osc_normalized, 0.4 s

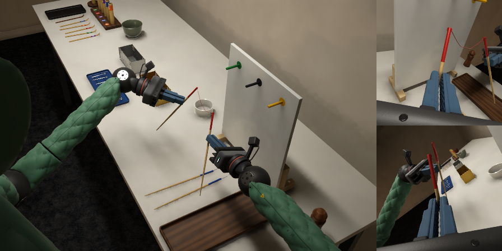R 766 -36 239, 52 86 -4, 76 -48 -44, 5. L 877 134 255, 22 -95 -21, -97 -23 1, 4. Camera -23 -352 1044, 67 34 -66, 46 -89 2

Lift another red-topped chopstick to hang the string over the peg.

[-0.004, -0.158, 0.195, 0.050, -0.331, -0.296, 1.00, -0.089, -0.266, 0.175, -0.250, -0.032, 0.044, 1.00]
